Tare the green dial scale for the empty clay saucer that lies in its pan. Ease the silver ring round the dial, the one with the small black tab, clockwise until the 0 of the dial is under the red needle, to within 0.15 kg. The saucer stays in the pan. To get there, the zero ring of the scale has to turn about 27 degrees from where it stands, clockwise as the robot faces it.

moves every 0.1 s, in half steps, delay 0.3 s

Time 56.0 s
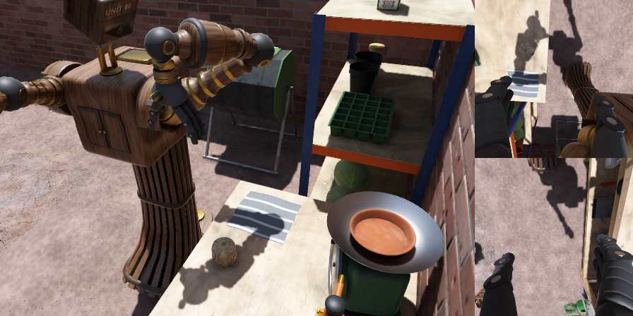C536 R330635403500600500592500460126t500425645i523574647m500574647r477574647e328606483 L450624457500600500408500540126t500576645i523426647m500426647r477426647e510591514

hold
R500496500 L500496500
R500484500e500484500 L500484500e500484500
R500470500e500466500 L499470503e502472499
R500456500e500460500 L499458503e500458500
R501448502e499460498 L501448502e493448509
R500446500e500456500 L500446500e493444509
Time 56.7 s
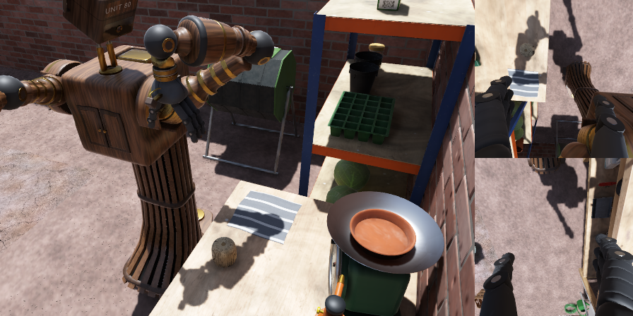C536 R330633403500600500592500460126t500425645i523574647m500574647r477574647e328605483 L450622457500600500408500540126t500576645i523426647m500426647r477426647e509589514

R500452500e500456500 L498452501e498452504
R500454500e500456500 L500454500e498456501
R500456500e500456500 L500456500e500458500
R500454500e500456500 L501456502e500456500
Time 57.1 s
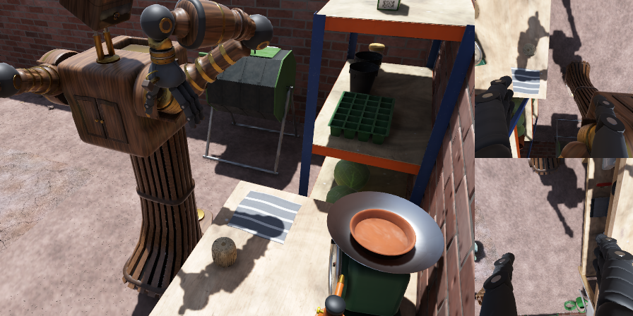C536 R330622403500600499592500460126t500425645i523574647m500574647r477574647e328596483 L450610457500600500408500540126t500576645i523426647m500426647r477426647e508578515

R500454500e500456500 L501454502e498456501
R500456500e500456500 L500456500e500458500
R499464498e500456500 L500466500e507468491
R499478498e501464502 L500478500e510484489
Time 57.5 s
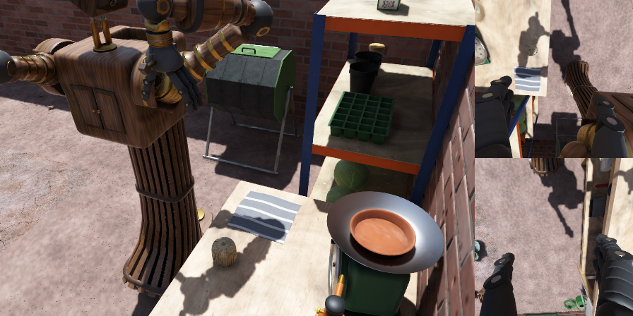C536 R330612403500600500592500460126t500425645i523574647m500574647r477574647e328586483 L450601457500600500408500540126t500576645i523426647m500426647r477426647e508568516

L500492500
hold
hold
hold
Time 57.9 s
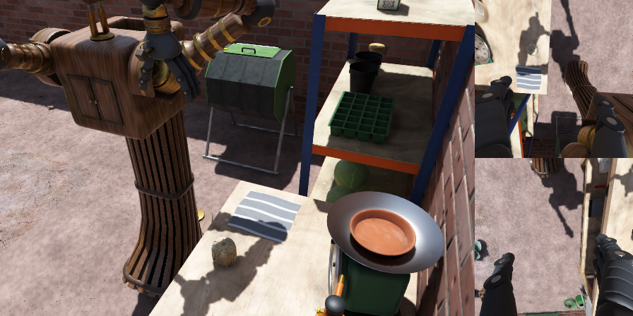C536 R330605403500600500592500460126t500425645i523574647m500574647r477574647e328576483 L450594457500600500408500540126t500576645i523426647m500426647r477426647e510561514

hold
L503502498501502497500t500494500i500506500m500506500r500506500
L510510489503504493500t500488500i500512500m500512500r500512500
L521528476509510483500t500488500i500512500m500512500r500512500
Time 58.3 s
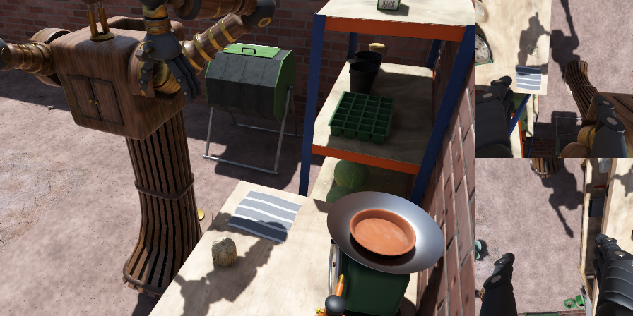C536 R330605403500600500592500460126t500425645i523574647m500574647r477574647e328576483 L450594457500600500408500540126t500576645i523426647m500426647r477426647e510561514

L533548462515516475500t500490500i500511500m500511500r500511500
L545564450520520467500t500493500i500511500m500511500r500511500
L554574442523524461500t500494500i500511500m500511500r500511500
L557578440525526457500t500494500i500511500m500511500r500511500
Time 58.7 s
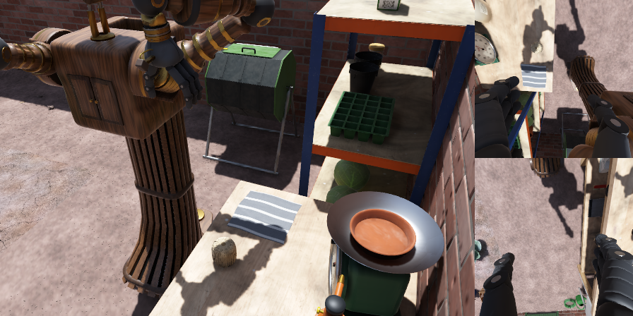C536 R330605403500600500592500460126t500425645i523574647m500574647r477574647e328576483 L454599454509599505411506545108t500564645i523438647m500438647r477438647e509560511

R501498502 L558578442524528458500t500493500i500511500m500511500r500511500
L560578445523528461500t500492499i500511500m500511500r500511500
L563578446523528461500t500491499i500511500m500511500r500511500
L566578447521528462500t500490500i500512500m500512500r500512500
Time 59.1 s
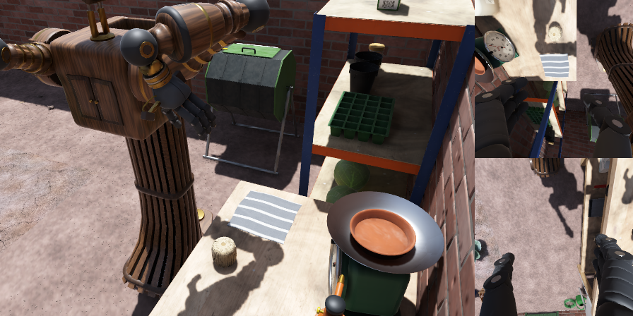C536 R330605403500600500592500460126t500425645i523574647m500574647r477574647e328576483 L467615441540590518425520563088t500557646i523451647m500451647r477451647e504559494

L569578447521528464500t500490500i500512500m500512500r500512500
L571578451522528466500t500490500i500512500m500512500r500512500
L573576454520530467500t500490500i500512500m500512500r500512500
L575574458518532468500t500489500i500506500m500506500r500506500
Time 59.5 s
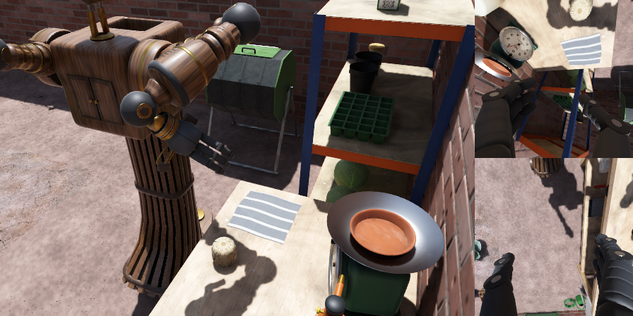C536 R330605403500600500592500460126t500425645i523574647m500574647r477574647e328576483 L481632429567571522447526581065t500548645i523465647m500465647r477465647e498561478

L579574460518532468500t500488500i500505500m500505500r500505500
L580576462518532471500t500488500
R501498502 L580576462518534471500i500501500m500501500r500501500
R498500501e500488504 L577572461516534472500t500492498i500505499m500505499r500505499
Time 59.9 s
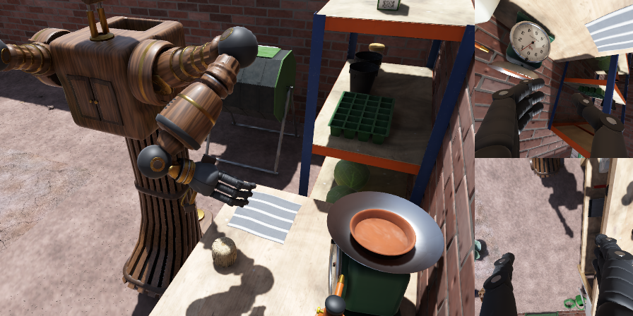C536 R330605402500600500592500460126t500425645i523574647m500574647r477574647e328577483 L496647420584551517469522592044t500538645i523476647m500476647r477476647e496572466

Re501486506 L572568461515532475500t500496500i500501500m500501500r500501500
L565558468514528477500t500493498i500503499m500503499r500503499
L554548477512524481500t500486496i500506498m500506498r500506498
L541536483509520488500t500499500i500499500m500499500r500499500
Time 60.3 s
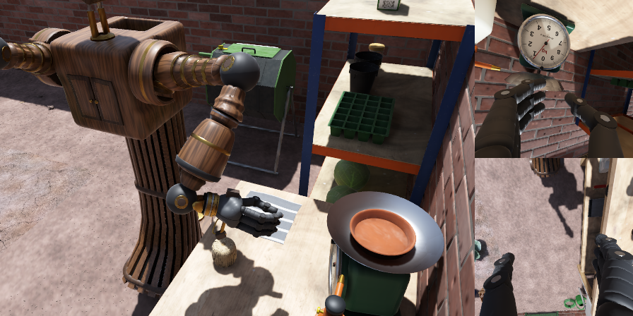C536 R330605403500600500592500460126t500425645i523574647m500574647r477574647e328576484 L514663412596529501496512599030t500527645i523479647m500479647r477479647e496585459

R501498502 L529524490506514494500
L516512495502508496500t500505502i500496501m500496501r500496501
L508506498501504497500
hold
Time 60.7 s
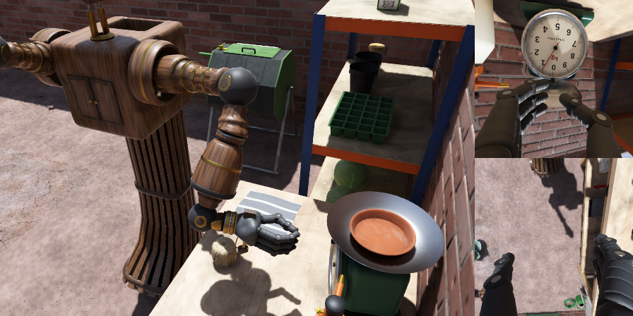C536 R330605403500600500592500460126t500425645i523574647m500574647r477574647e328575484 L527675405598515484516501599019t500519643i523482646m500482646r477482646e494594455

hold
hold
hold
hold
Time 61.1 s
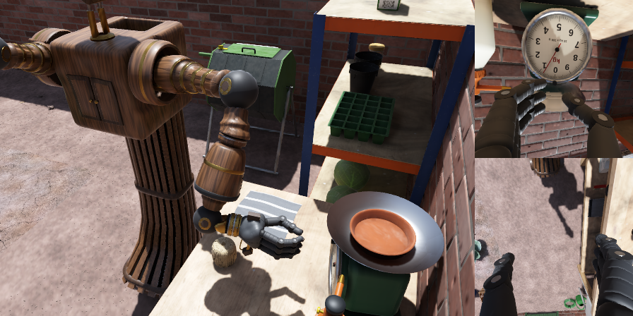C536 R330605403500600500592500460126t500425645i523574647m500574647r477574647e328576484 L529676404597513482518500598025t500522645i523479646m500479646r477479646e495595455

hold
L498498501
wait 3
L505498501
L513500499
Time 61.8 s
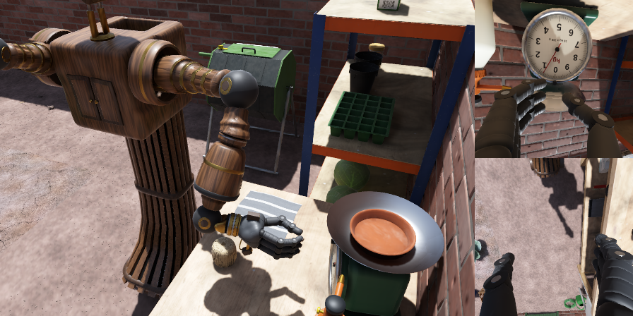C536 R330605403500600500592500460126t500425645i523574647m500574647r477574647e328576484 L529676405597514482518500598025t500522645i523479646m500479646r477479646e495595455

L524500497501500497500
L536500497
L545500494501500497500
L551500493498500497500
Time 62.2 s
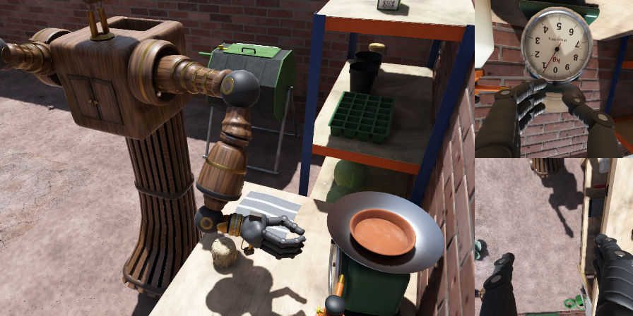C536 R330605403500600500592500460126t500425645i523574647m500574647r477574647e328576483 L531676404597513482518500598025t500522645i523479646m500479646r477479646e496596456

L550500494
L547500493
L537500492503500501500
L525498492
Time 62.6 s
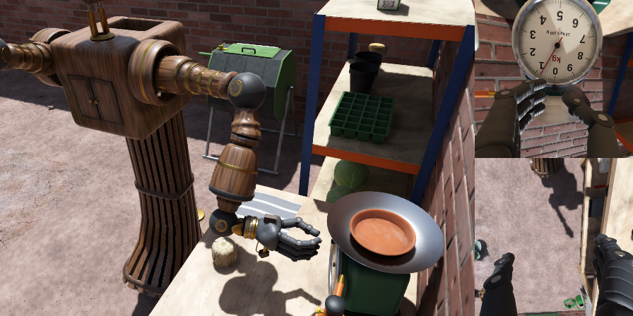C536 R330605403500600500592500460126t500425645i523574647m500574647r477574647e328576483 L541676403598511482518500598025t500522645i523479646m500479646r477479646e500599459

L513498490507500503500
Re502480508 L503498486510500506500
Re500502500 L499496482511502507500
R500498500 L498498480514502508500
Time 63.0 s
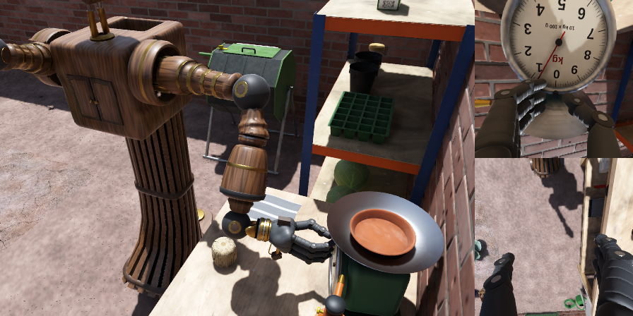C536 R330605403500600500592500460126t500425645i523574647m500574647r477574647e328576483 L548676401598512483518498598025t500522645i523479646m500479646r477479646e503601462

L495500475520500509500
L495502473520500509500
Re501504502 L495502475518502510500
L495502480517504509500
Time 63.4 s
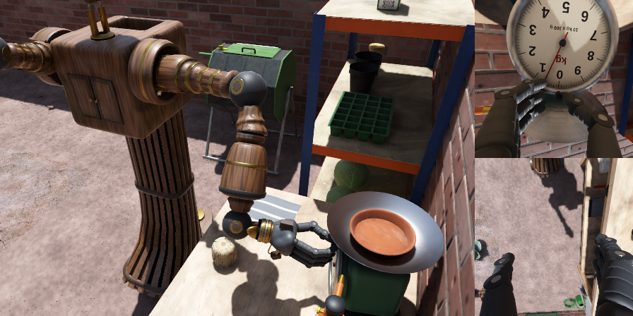C536 R330605403500600500592500460126t500425645i523574647m500574647r477574647e328576484 L548676397597519483519489598025t500523645i523479646m500479646r477479646e501599460

L494504482514504508500
L495504484510502506500
R500500500 L496502489507500503500
L499502494504500502500
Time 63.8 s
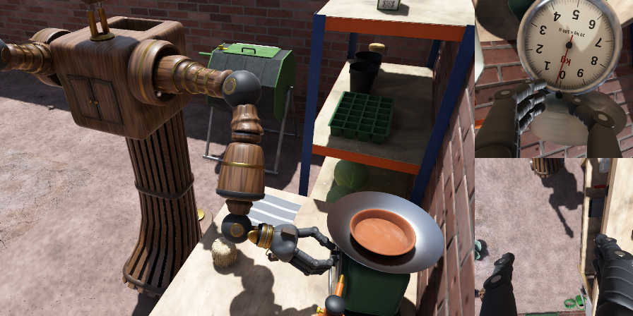C536 R330605403500600500592500460126t500425645i523574647m500574647r477574647e328577483 L547677392595527485521478595026t500523645i523479646m500479646r477479646e497596457

hold
hold
hold
hold
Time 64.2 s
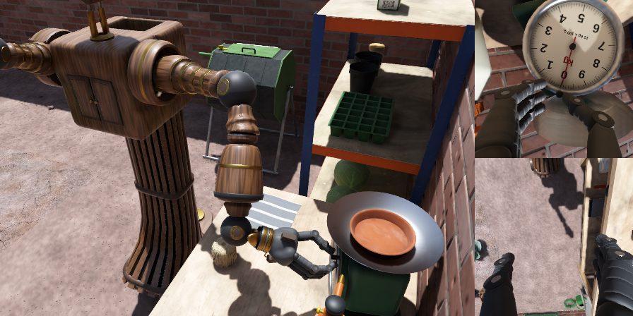C536 R330605403500600500592500460126t500425645i523574647m500574647r477574647e328576484 L546678389594530486523473594026t500523645i523479646m500479646r477479646e494595454

L489498502t500504500i500495500m500495500r500495500
L477498504t500513500i500487500m500487500r500487500
L458498509t500520500i500479500m500479500r500479500
L440498513t500526500i500475500m500475500r500475500
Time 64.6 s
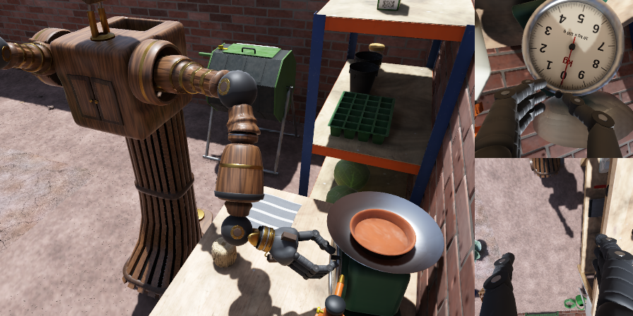C536 R330605403500600500592500460126t500425645i523574647m500574647r477574647e328576484 L546678389594531486523473594026t500523645i523479646m500479646r477479646e494595454

L425498515t500528500i500473500m500473500r500473500
L417498517t500527500i500472500m500472500r500472500
L421498517t500528499i500479500m500479500r500479500
L433498512i500488500m500488500r500488500
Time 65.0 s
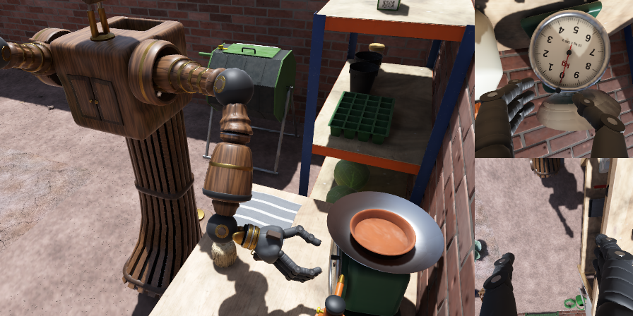C536 R330605403500600500592500460126t500425645i523574647m500574647r477574647e328575484 L536678391594531486523473594070t500544645i523456647m500456647r477456647e492593453

L454500509t500511499i500491499m500491499r500491499
L475500508t500505499
L490500506t500502500
L496500500
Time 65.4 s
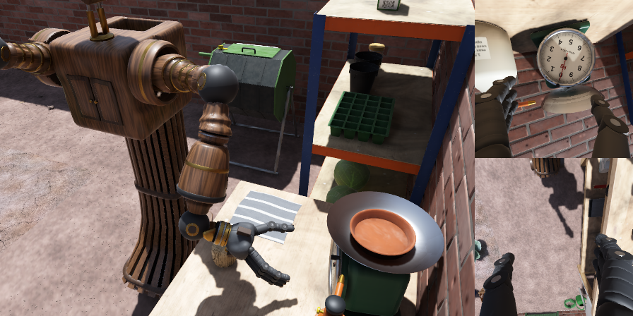C536 R330605402500600500592500460126t500425645i523574647m500574647r477574647e328575484 L519677394594530486523473594124t500573645i523431647m500431647r477431647e483588447

hold
R499500498
hold
hold
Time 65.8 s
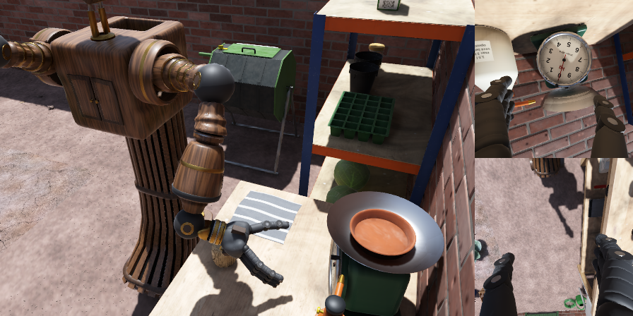C536 R330605403500600500592500460126t500425645i523574647m500574647r477574647e328575484 L517678395594531486523473594126t500576645i523426646m500426646r477426646e480587446

hold
hold
L502498503
L504498502
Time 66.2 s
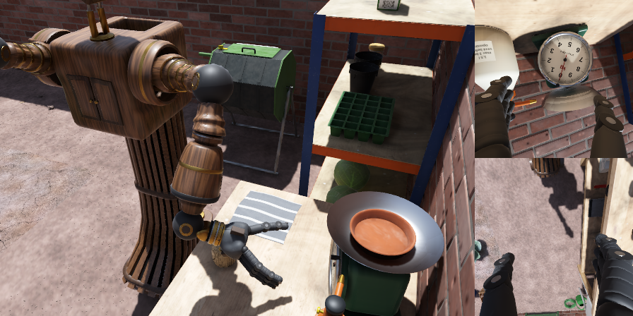C536 R330605403500600500592500460126t500425645i523574647m500574647r477574647e328575484 L517678395594531486523473594126t500576645i523426646m500426646r477426646e480587445

hold
hold
hold
hold
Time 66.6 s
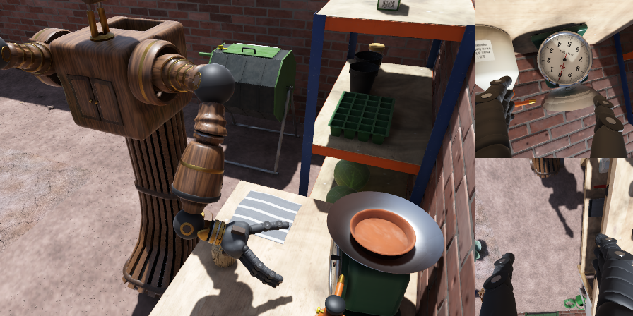C536 R330605403500600500592500460126t500425645i523574647m500574647r477574647e328576484 L517677395594531486523473594126t500576645i523426646m500426646r477426646e481587446

hold
hold
Re501484506 L499498503
R500498504e499504498 L500498504
hold
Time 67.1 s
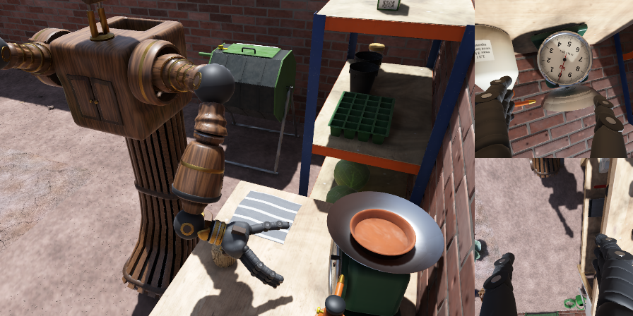C536 R330605403500600500592500460126t500425645i523574647m500574647r477574647e328576484 L517677395594531486523473594126t500576645i523426646m500426646r477426646e481587446

hold
L502500499
hold
hold
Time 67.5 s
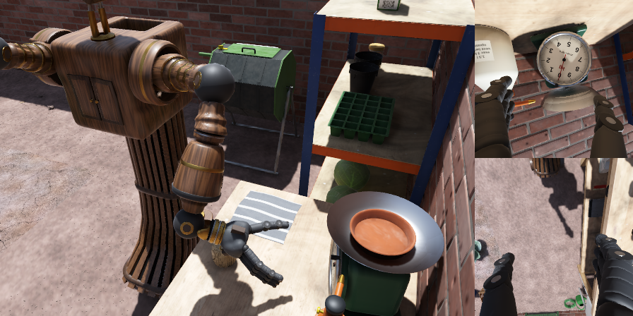C536 R330605404500600500592500460126t500425645i523574647m500574647r477574647e328576484 L517677395594531486523473594126t500576645i523426646m500426646r477426646e481587446

hold
L498498501
R500498500
hold
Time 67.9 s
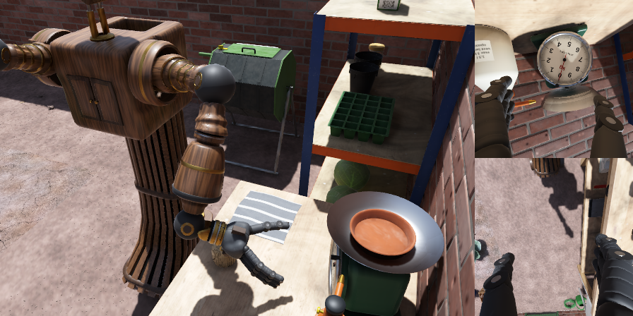C536 R330605403500600500592500460126t500425645i523574647m500574647r477574647e328576483 L517678395594531486523473594126t500576645i523426646m500426646r477426646e481588446

R500500500
hold
hold
hold
hold
hold
hold
R502498503 L501498502
hold
Re501486506 L497500499
L496500498
hold
R498500501
R499498503
hold
R503498501e500510496
Re500512496
hold
hold
hold
hold
Re502482508
Re500500500
R501496502
Re499508498
hold
hold
hold
R499498503
hold
L497500499
hold
hold
hold
L501498502
hold
R499498503 L498498501
R497500499 L496498498
hold
hold
L501500502
R501498502
hold
Re500512496 L501498502
hold
hold
L501500502
R502498503
L502498503
R500500500
hold
R499500498 L500500500
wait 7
R502498503e503480510
Re501494502 L499498503
Re499498503 L497498499
R496502500
Re501496502
L499500498
hold
hold
R501498502
R502498499 L502498503
R502500499
hold
Re503482510
Re500498500
R500496504
R498502501e499506498
hold
hold
hold
R501498502
hold
L497500499
hold
hold
hold
Re502480508
Re501496502
Re498498501 L500498500
L498500497
hold
hold
hold
hold
hold
Re501510497
hold
hold
R501498502
hold
R500498504
R500500500
hold
hold
hold
R501498502
hold
hold
L497500499
hold
L500498500
hold
Re502482508
Re501494502 L502498503
L498500501
L496500498
hold
L499498498
L501498502
Re503490505
hold
Re501508497 L501500502
hold
R501498502
L501498502
L501500502
hold
hold
L500498500
hold
R501498502
Re501492502
R500500500
hold
hold
hold
Re502484508
L502498503
done
